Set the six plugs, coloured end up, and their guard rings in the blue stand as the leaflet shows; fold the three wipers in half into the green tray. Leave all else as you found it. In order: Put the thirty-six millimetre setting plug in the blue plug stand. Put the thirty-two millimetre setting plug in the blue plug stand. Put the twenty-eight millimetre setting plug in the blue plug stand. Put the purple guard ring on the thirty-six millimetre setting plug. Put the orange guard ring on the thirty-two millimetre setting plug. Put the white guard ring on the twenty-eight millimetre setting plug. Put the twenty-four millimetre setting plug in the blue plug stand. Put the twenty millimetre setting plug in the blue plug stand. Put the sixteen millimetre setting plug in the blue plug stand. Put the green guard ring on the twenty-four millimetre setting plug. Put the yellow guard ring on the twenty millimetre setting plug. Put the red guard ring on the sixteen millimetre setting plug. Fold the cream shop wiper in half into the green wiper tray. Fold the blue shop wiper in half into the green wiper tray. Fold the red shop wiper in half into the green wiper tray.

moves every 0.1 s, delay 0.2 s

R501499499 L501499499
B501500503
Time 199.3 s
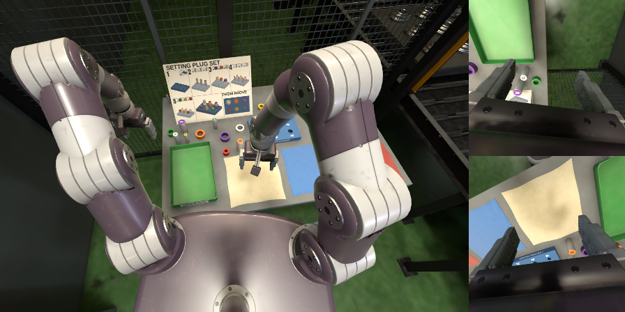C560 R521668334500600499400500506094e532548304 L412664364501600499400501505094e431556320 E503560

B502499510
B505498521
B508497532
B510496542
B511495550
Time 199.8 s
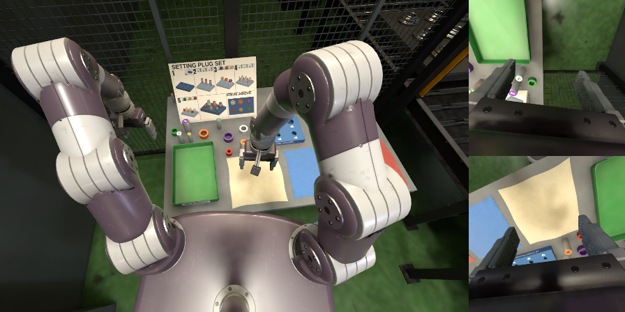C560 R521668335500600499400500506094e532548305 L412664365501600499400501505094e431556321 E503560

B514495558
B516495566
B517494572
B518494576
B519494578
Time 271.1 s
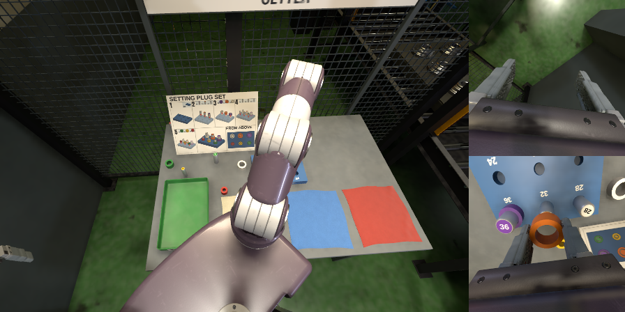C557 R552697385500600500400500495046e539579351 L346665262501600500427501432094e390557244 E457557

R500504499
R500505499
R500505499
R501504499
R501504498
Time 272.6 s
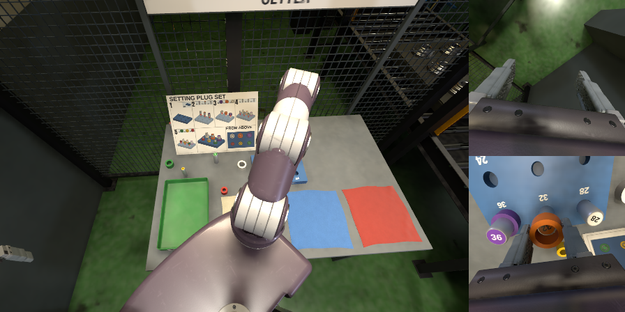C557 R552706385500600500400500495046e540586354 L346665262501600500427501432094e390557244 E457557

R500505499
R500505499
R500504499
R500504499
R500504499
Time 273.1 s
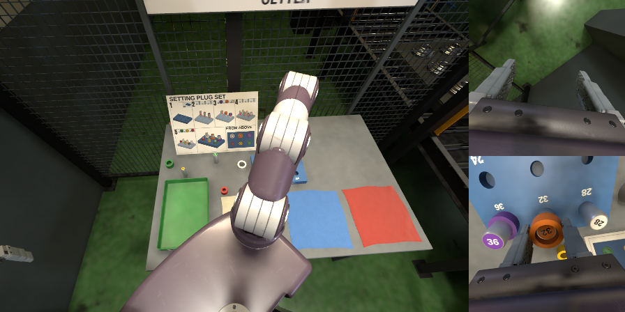C557 R552709385500600500400500495046e540589355 L346665262501600500427501432094e390557244 E457557

R500505499
R500504499
R500504499
R500504499
R500505499
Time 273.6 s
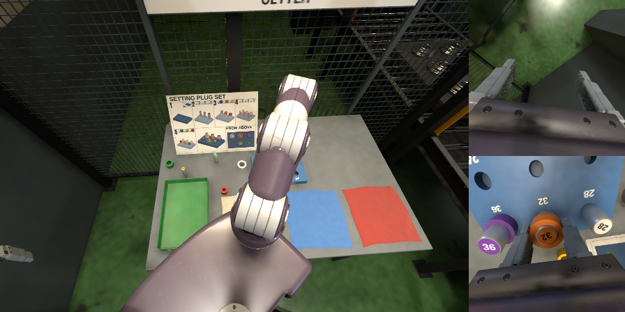C557 R552711385500600500400500495046e540592355 L346665262501600500427501432094e390557244 E457557

R500505499
R500504499
R500504499
R500504499
R500504499
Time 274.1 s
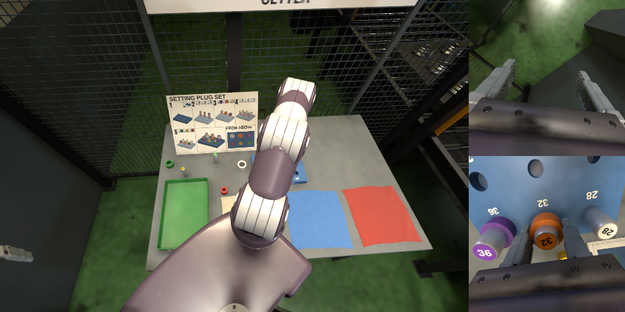C557 R552714385500600500400500495046e540594356 L346665262501600500427501432094e390557244 E457557

R500504499
R500505499
R500505499
R500504499
R500504499
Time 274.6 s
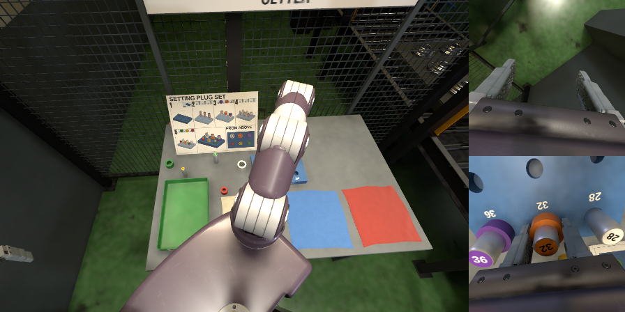C557 R552718385500600500400500495046e541597357 L346665262501600500427501432094e390557244 E457557

R500504499
R500503499
R500499499
hold
hold
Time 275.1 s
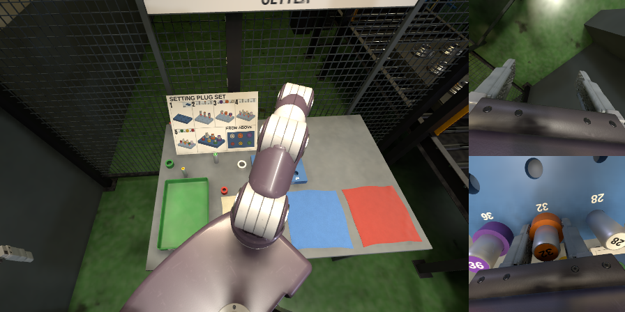C557 R552719385500600500400500495046e541598357 L346665262501600500427501432094e390558245 E457557

hold
hold
hold
R500499499500500500515
R500499499500500500509
hold
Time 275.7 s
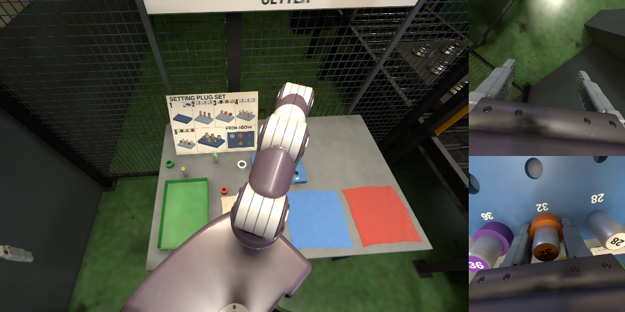C557 R552719385500600500400500495058e541598357 L346665262501600500427501432094e390557244 E457557

hold
hold
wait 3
R500488499
R500476499
R500463499
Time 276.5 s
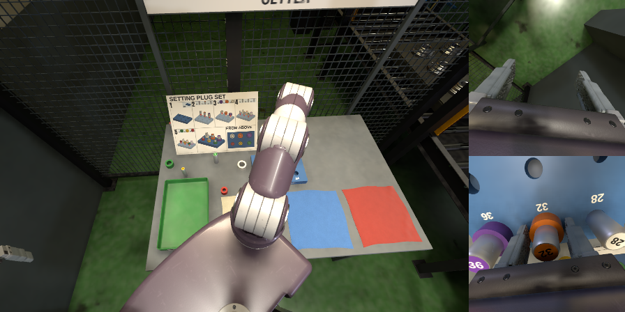C557 R552717385500600500400500495055e541596356 L346665262501600500427501432094e390557244 E457557

R498458498
R490462497
R480473496
R467486495
R457496494
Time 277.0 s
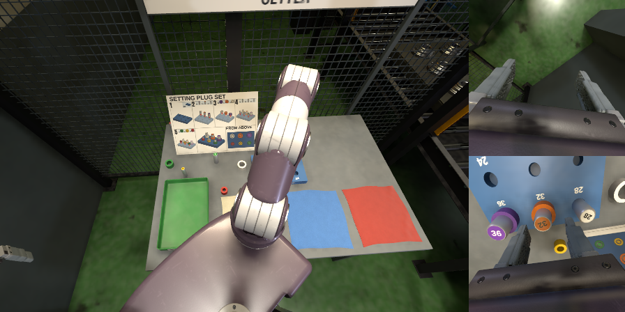C557 R548699385501600501400501495055e536580353 L346665262501600500427501432094e390557244 E457557

R453500493
R452501493
R452501492
R454502493
R463512494
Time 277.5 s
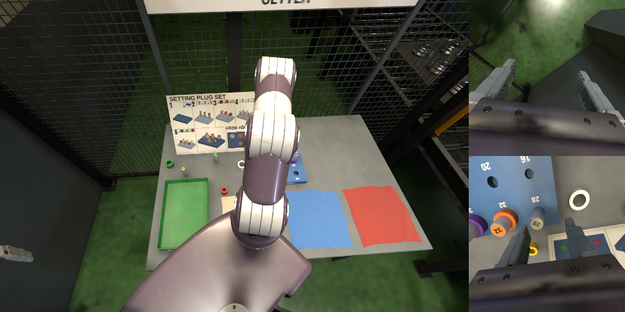C557 R524698382501600500400501495055e520577353 L346665262501600500427501432094e390557244 E457557

R472522495
R483524496
R492521497
R498512499
R500504499
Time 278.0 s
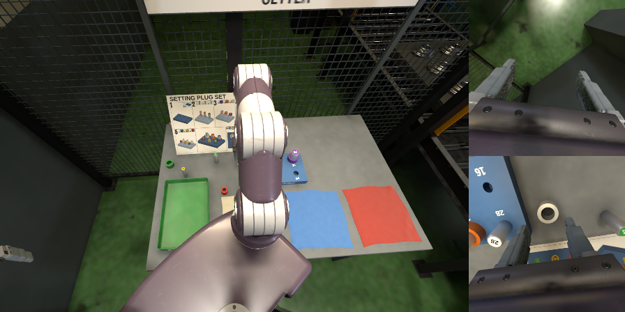C557 R511708380501600500400501495055e511585356 L346665262501600500427501432094e391557244 E457557

hold
hold
R501505499
R501512499
R501518500
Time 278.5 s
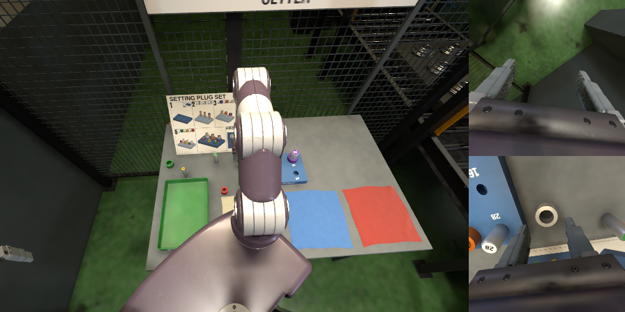C557 R511710380501600500400500495055e511586357 L346665262501600500427501432094e390557244 E457557

R501523500501500501500
R501525500
R501523499
R500518499
R500512499
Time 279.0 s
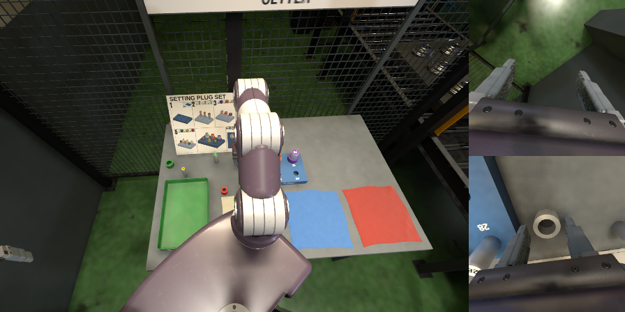C557 R511723380500600500400500494055e511598360 L346665262501600500427501432094e390557244 E457557

R500506499
hold
hold
hold
R501499499500500500460
R501499499500500500460
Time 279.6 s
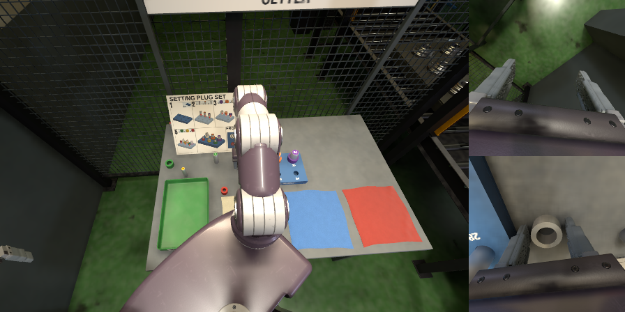C557 R511726380500600501400500495055e511601360 L346665262501600500427501432094e390557244 E457557

R500499499500500500460
R500499499500500500490
R500499499500500500490
R501499499500500500490
hold
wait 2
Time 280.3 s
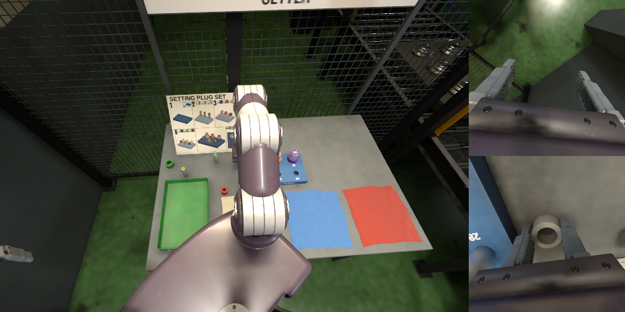C557 R511726380500600500400500495042e511601360 L346665262501600500427501432094e390557244 E457557

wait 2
R500489499
R500478499
R500467499
R501460499
R501457499
R503459499
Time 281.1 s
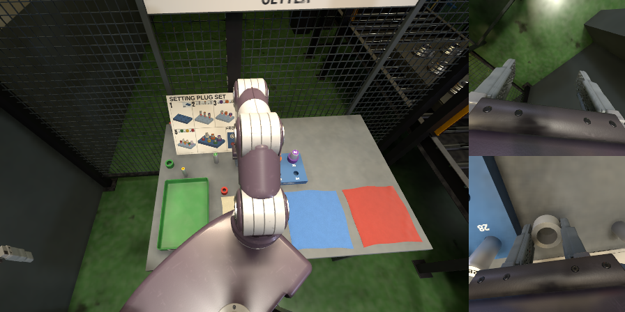C557 R511716380500600501400500495042e511589357 L346665261501600500427501432094e390557244 E457557

R508464501
R515471502
R524480503
R532488505
R539494507
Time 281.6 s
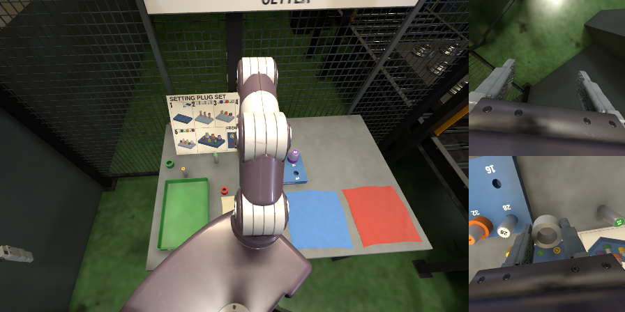C557 R515697381500600501400500494042e516575352 L346665262501600500427501432094e391557244 E457557

R540498507
R530502504
R519505502
R508503501
hold
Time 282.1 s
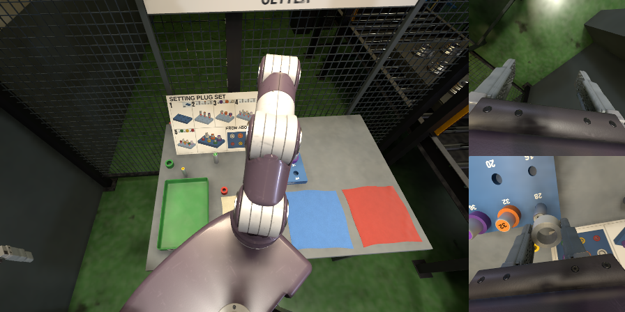C557 R532696383499600500400499495042e527576352 L346665262501600500427501432094e390557244 E457557

R500499499
hold
R501500498
R501502498
R501504498
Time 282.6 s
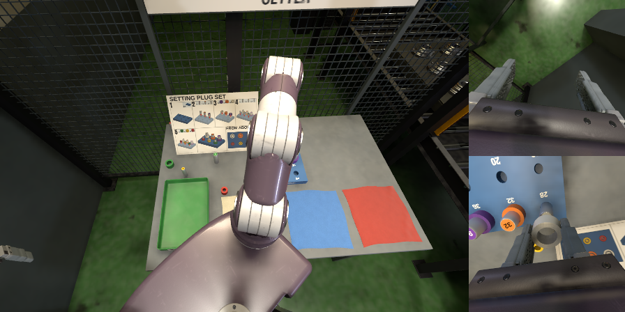C557 R534697384500600500400500495042e527577352 L346665262501600500427501432094e390557244 E457557

R501504498
R500504498
R500504499
R500505499
R500505499
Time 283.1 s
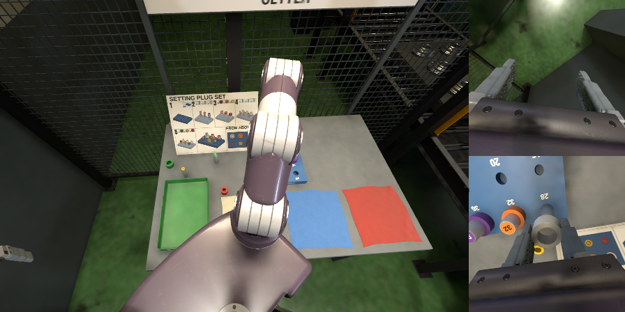C557 R534699383500600500400500495042e528579353 L346665262501600500427501432094e390557244 E457557

R500504499
R501504500
R501505499
R500505499
R500505499
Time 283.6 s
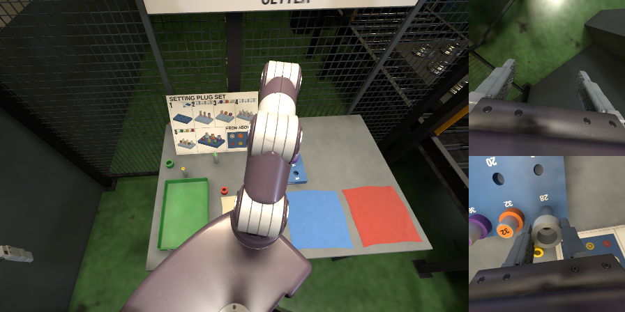C557 R534702384500600500400500495042e528581354 L346665262501600500427501432094e390557244 E457557

R500504499
R500504499
R500504499
R500505499
R501505498
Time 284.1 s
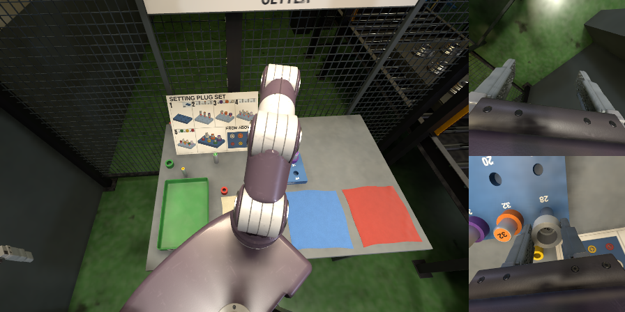C557 R534705383500600500400500495042e528584355 L346665262501600500427501432094e390557244 E457557

R501504499
R500504499
R500505499
R500505499
R500504499
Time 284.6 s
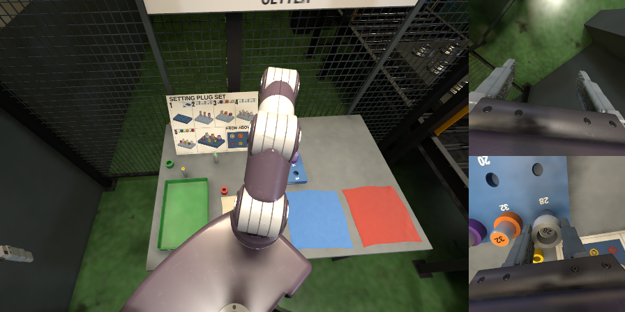C557 R534708383500600500400500495042e528587356 L346665262501600500427501432094e390557244 E457557

R500504499
R501505499
R501505499
R500504499
R500504499
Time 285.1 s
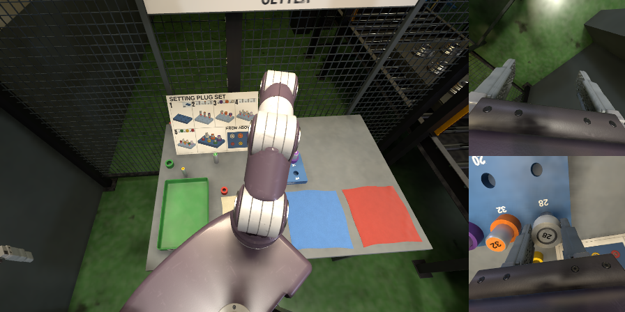C557 R534712383500600500400500495042e528589357 L346665262501600500427501432094e390557244 E457557

R500505499
R500505499
R500504499
R501504499
R501505499
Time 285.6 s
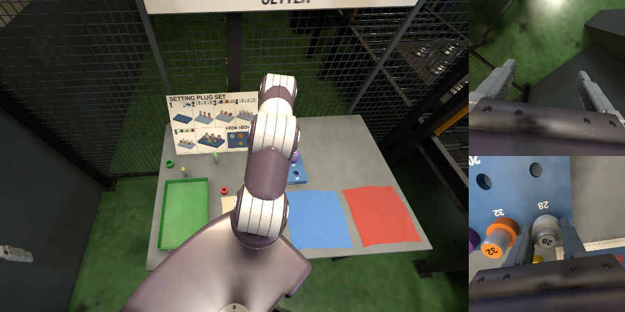C557 R534715383500600500400500495042e528592358 L346665262501600500427501432094e390557244 E457557

R500505499
R500504499
R500504499
R500504499
R500505499
